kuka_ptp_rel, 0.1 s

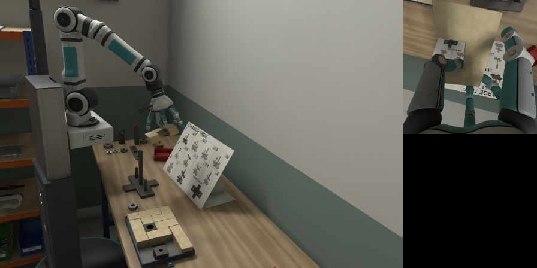R joints 43 -11 135 1 37 -77, 358 -274 318, 23 -21 -95, 83 56 8, 48, tips 0 -31 146, 89 -29 145, 19 26 146, -19 26 146, -89 -29 145. Torso joints 754. Base. Camera -337 -1422 797, 58 74 -35, 80 -59 7

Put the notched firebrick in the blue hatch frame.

PTP_REL {A1 3.72, A2 1.50, A3 -0.37, A4 0.03, A5 -1.61, A6 -3.77}
GRIP(32.7)
